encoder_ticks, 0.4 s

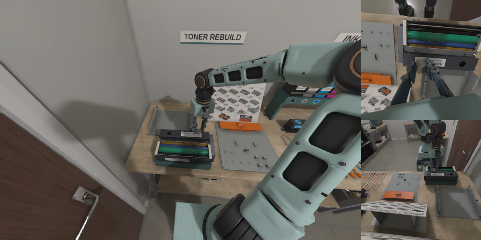R joints 49 34 76 114 -38 63 25, 435 76 1071, -1 -1 -100, -34 94 -1, 29. Torso joints 420. Base. Camera 1 141 1559, 71 6 -70, 8 -100 0
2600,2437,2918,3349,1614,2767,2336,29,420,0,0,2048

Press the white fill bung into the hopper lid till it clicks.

2400,2431,2860,3252,1652,2808,2549,1,421,0,0,2048
